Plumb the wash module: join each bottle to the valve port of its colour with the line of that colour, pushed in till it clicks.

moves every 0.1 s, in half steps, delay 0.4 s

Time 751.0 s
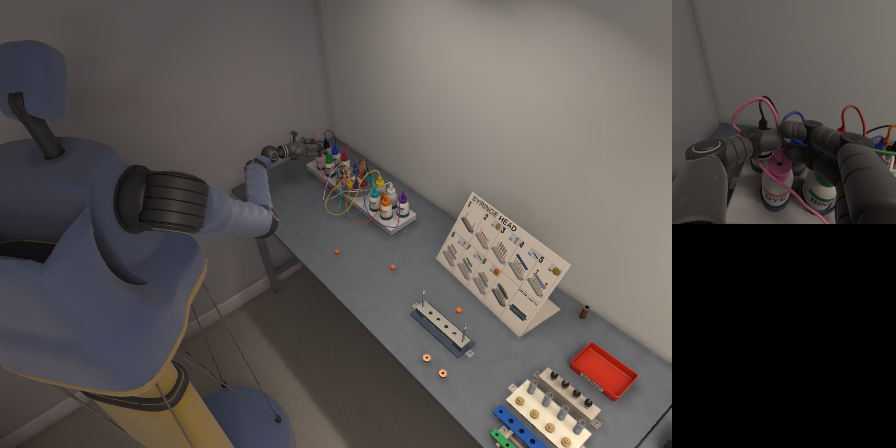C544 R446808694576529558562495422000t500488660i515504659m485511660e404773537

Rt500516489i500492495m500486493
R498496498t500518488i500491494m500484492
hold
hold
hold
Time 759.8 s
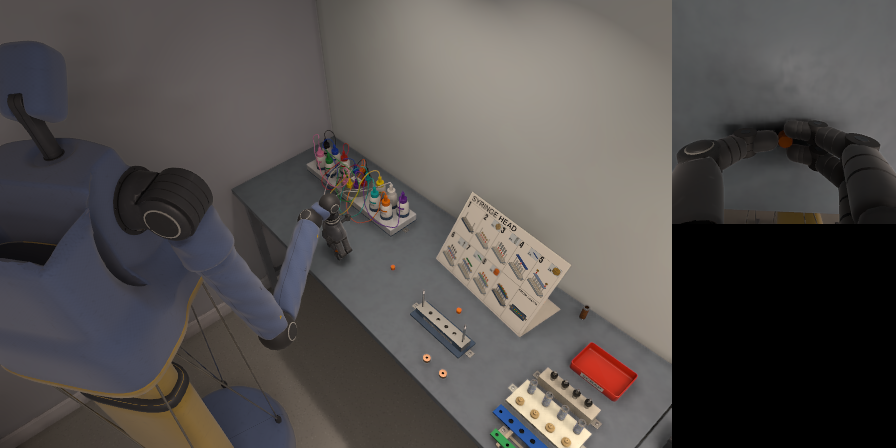C544 R463848564500600500561500421006t500483659i515510660m485514660e421804448

hold
hold
hold
hold
hold
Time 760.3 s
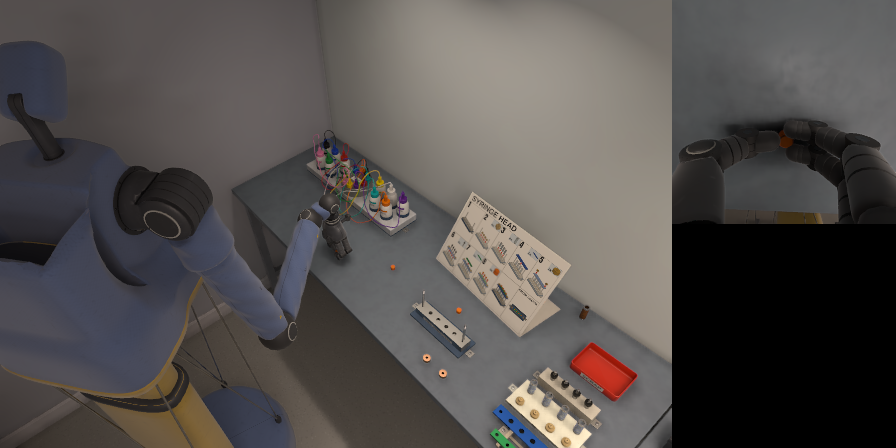C544 R463848564500600500561500421004t500484658i515509659m485513661e421804448

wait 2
R498500500
hold
Rt500504498i500499499m500494496
hold
Rt500505498i500498499m500493496
R498496498t500503499i500499500m500494497
R500488498t500504499
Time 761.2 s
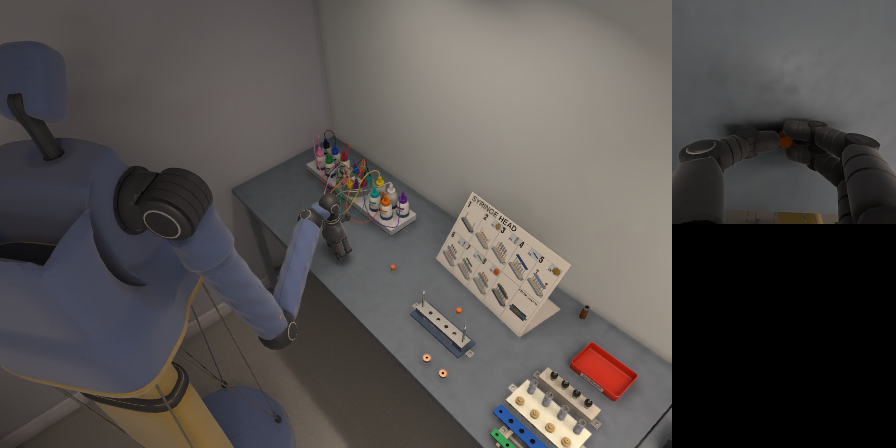C544 R463848564500600500561500421004t500484658i515509659m485513660e421804448

R502478500t500503499
R511470502
R521468504
R532478505
R537492508
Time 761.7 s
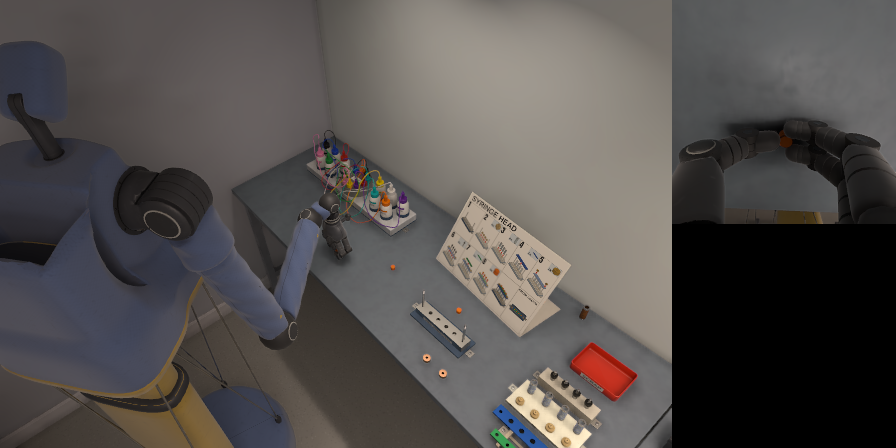C544 R463846564500600500561500421004t500484658i515509659m485513660e422804448

R530506508
R523516503
R513520501
R504516501
R500512500
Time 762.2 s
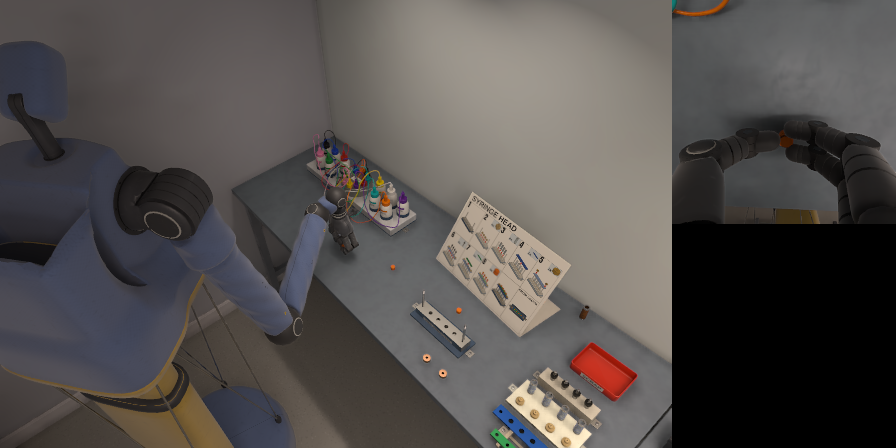C544 R471843566500600500561500421004t500484658i515509659m485513660e425803453

R500508498
hold
Ri500499500m500496498
Rt500501500i500499500m500499499
Rt500499500i500501500m500501500
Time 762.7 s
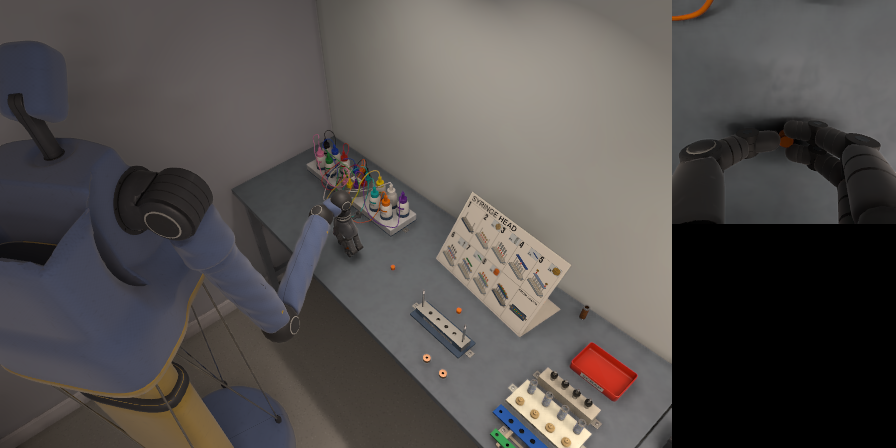C544 R474848566500600500561500421004t500484658i515509659m485513660e422803454

Rt500498500i500502500m500502500
Rt500497500i500504500m500503500
Rt500496500i500505500m500504500
Rt500489500i500516500m500512500
Rt500492500i500513500m500510500
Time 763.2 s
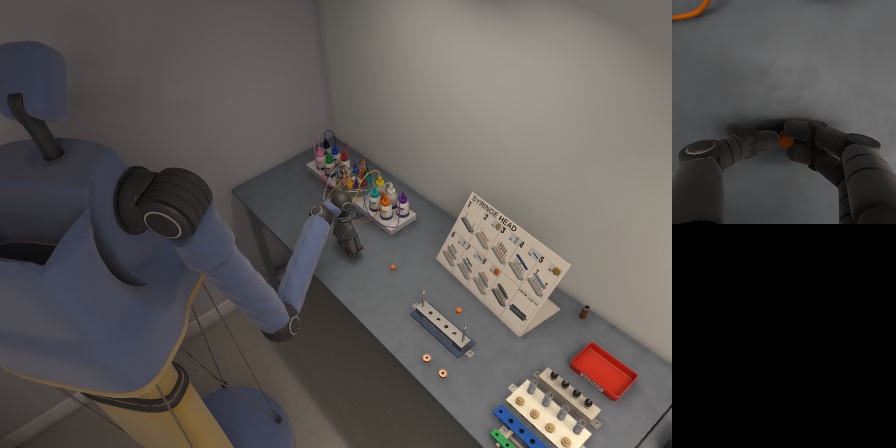C544 R474848566500600500561500421007t500483659i515510660m485514660e422803454

Rm500506500
hold
hold
hold
Rt500501500
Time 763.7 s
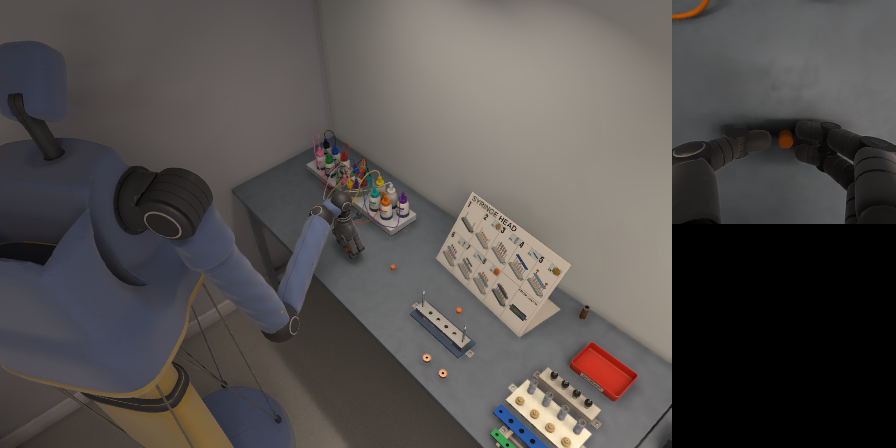C544 R474848566500600500561500421030t500473659i515525660m485525660e422803454

hold
R498492498
R498468498
R498442498
R500428498
R500432498
R498458500
R498482500
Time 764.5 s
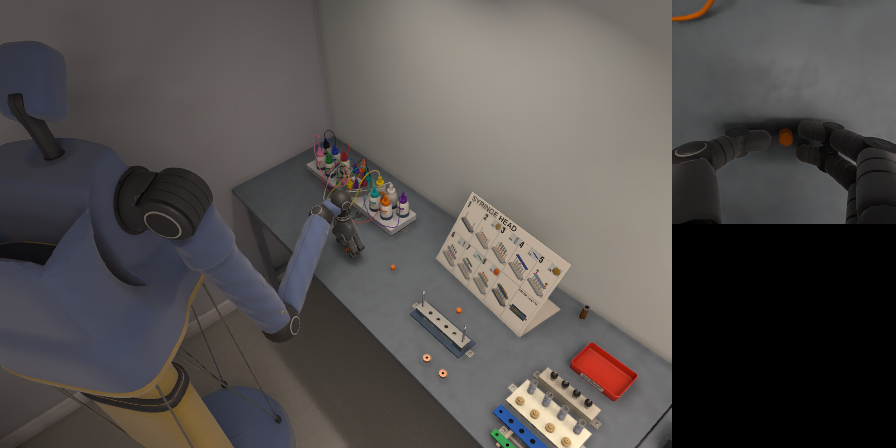C544 R473844566501600500561500421030t500473659i515525660m485525660e426802453

hold
hold
R490488494503500497500
R483474487507500492500
R470456476510500488500
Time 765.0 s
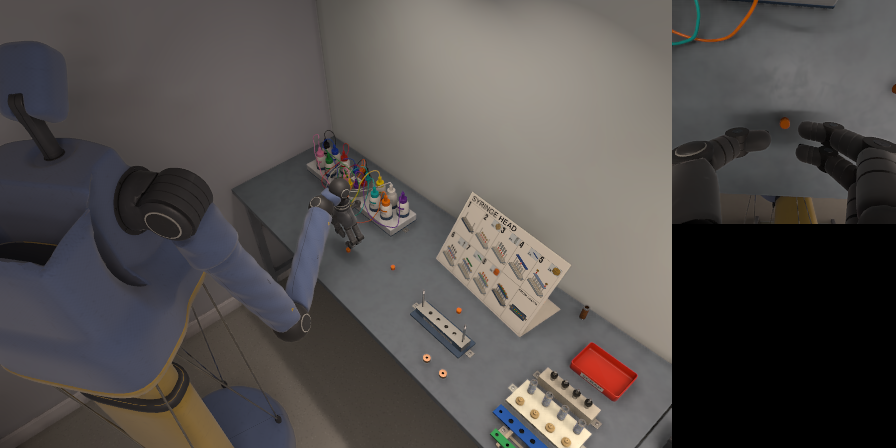C544 R474833566501600500561500421030t500473659i515525660m485525660e432801453

R458442466513500483500t500496500i500504501m500504500
R448436460516500478500t500492500i500508501m500508500
R444434457518500478500t500493500i500507500
R441434455518500478500
R442440457516500480500e571456423
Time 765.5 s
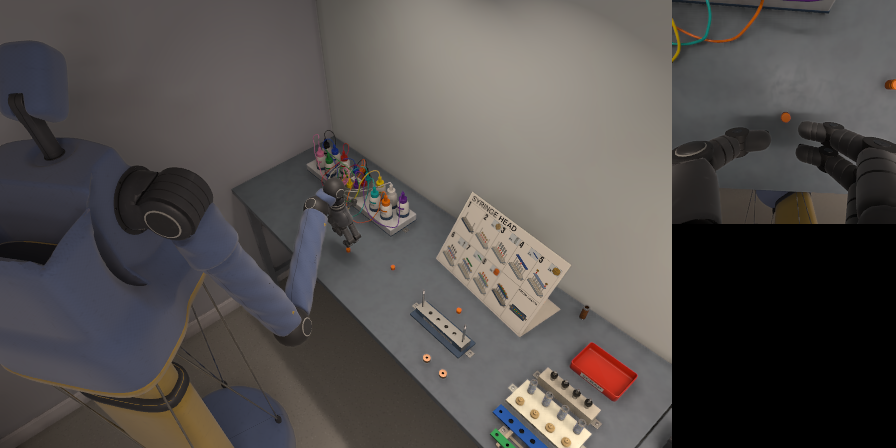C544 R469827563507600506561500421030t500473659i515526660m485525660e436800442

R449450464513498485500e554462437
R457458470512498487500e553460454
R467470480508500490500
R477480487505500495500
R489488494
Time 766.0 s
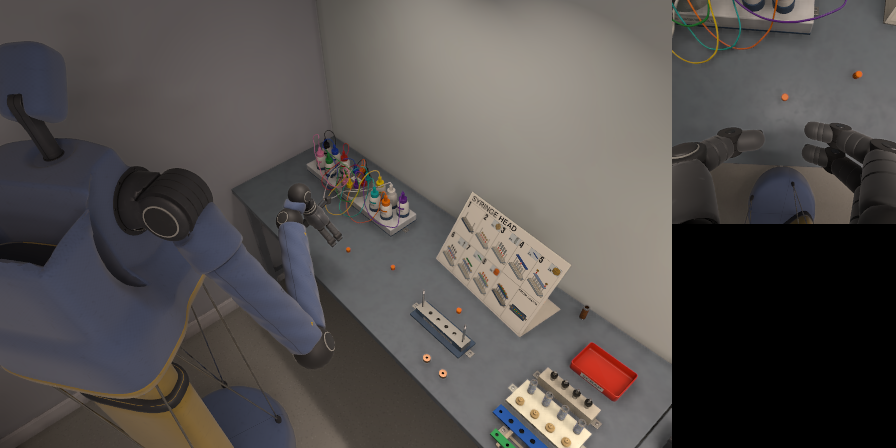C544 R454809551529593521561499421045t500465659i515533660m485533660e458787420

hold
hold
hold
R498498498
hold
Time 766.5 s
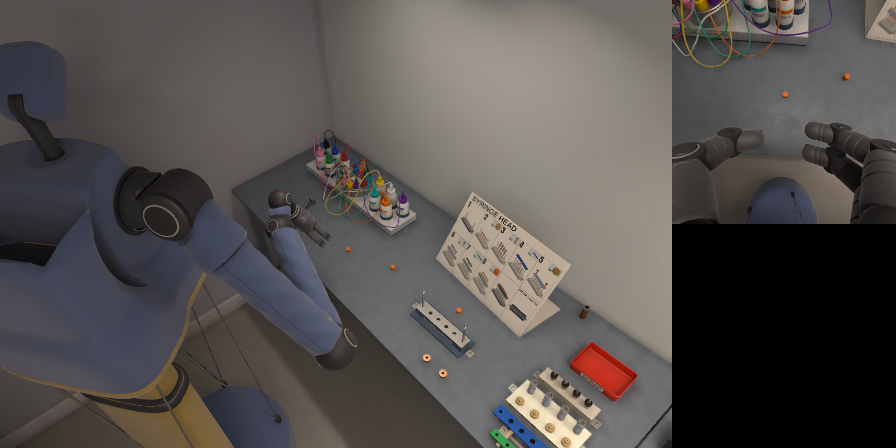C544 R450805548534591525561499421045t500465659i515533660m485533660e468780416

hold
hold
hold
hold
hold
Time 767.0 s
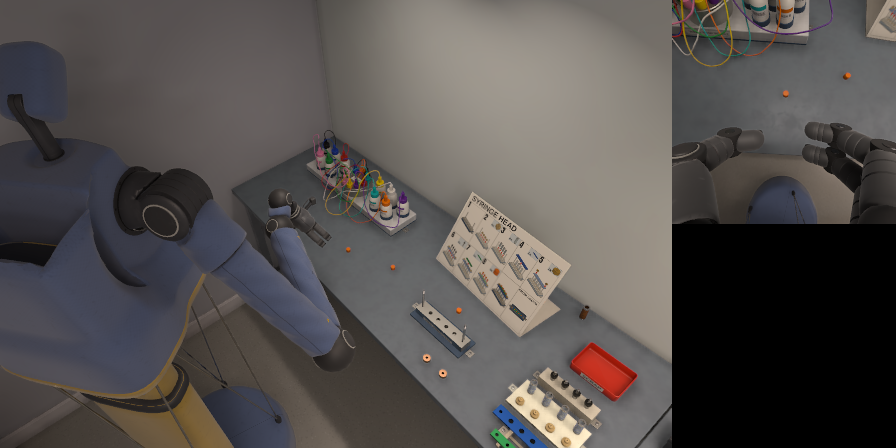C544 R450805548534591525561500421045t500465659i515533660m485533660e467781416

hold
hold
hold
hold
hold
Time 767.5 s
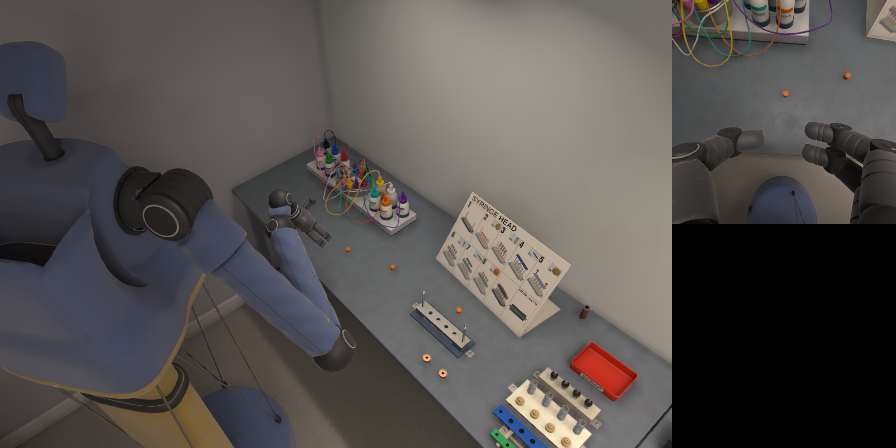C544 R450805548534591525561500421045t500465659i515533660m485533660e467781416

done
